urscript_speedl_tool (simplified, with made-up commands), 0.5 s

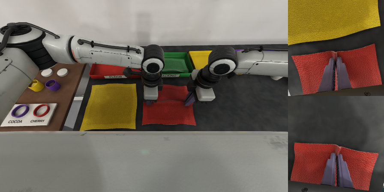R 215 452 224, 0 100 0, -3 0 -100, 5. L 25 451 229, 0 100 0, 3 0 100, 6. Base. Head 0 60. Camera 468, 0 86 50, 100 0 0

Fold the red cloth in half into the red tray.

right: speedl(in_tool([-0.001, 0.000, -0.085, 0.00, 0.00, 0.00]), a=5)
right: rq_move(255)
left: speedl(in_tool([0.001, -0.001, -0.084, 0.00, 0.00, 0.00]), a=5)
left: rq_move(255)
set_base([0.000, 0.000, 0.000])
set_head([0.00, 0.00])
